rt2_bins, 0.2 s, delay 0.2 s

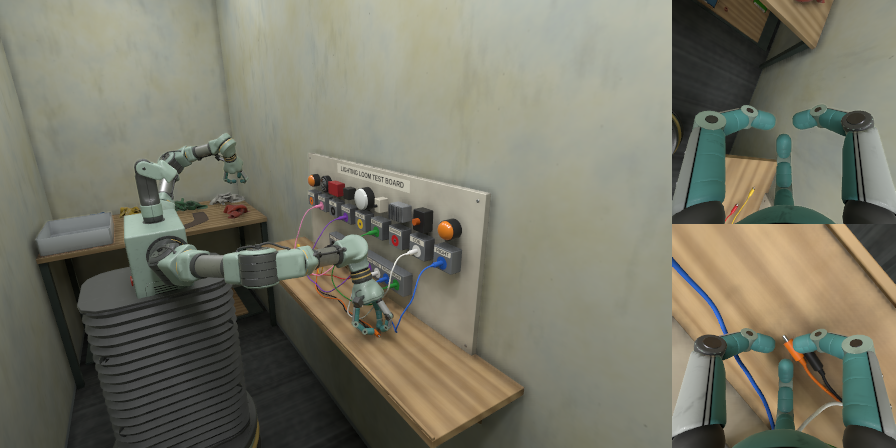R 519 -599 18, 10 -39 -92, -23 89 -40, 25, tips 0 -20 133, 17 10 133, -18 13 134. L 438 477 285, 29 51 -81, 40 70 59, 23, tips 0 19 133, 16 -10 132, -17 -10 133. Base. Camera -4 -1348 640, 45 84 -31, 88 -48 -4

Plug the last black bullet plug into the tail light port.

0 133 128 127 128 128 128 214 128 128 128 128 128 128 129 127 128 128 128 128 128 128 128 214 128 128 128 128 128 128 128 128 128 128 128 128
